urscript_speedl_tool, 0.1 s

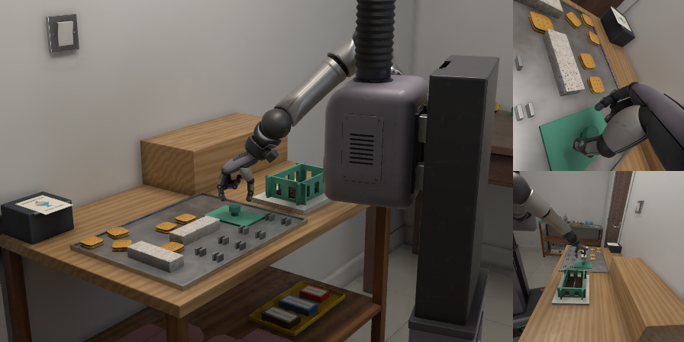R -55 551 1558, 1 100 0, -99 1 12, 31, tips 12 9 105, 13 69 105, 5 37 62, -8 34 55. Base. Camera 1421, 0 30 95, 100 1 0

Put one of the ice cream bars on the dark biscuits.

speedl(in_tool([0.142, 0.087, 0.023, -0.04, 0.04, 0.70]), a=5)
rq_move(155)
set_thumb([0.000, 0.000, 0.000])
set_index([0.000, 0.000, 0.000])
set_middle([0.000, 0.000, 0.000])
set_ring([0.000, 0.000, 0.000])
set_base([0.000, 0.000, 0.00])
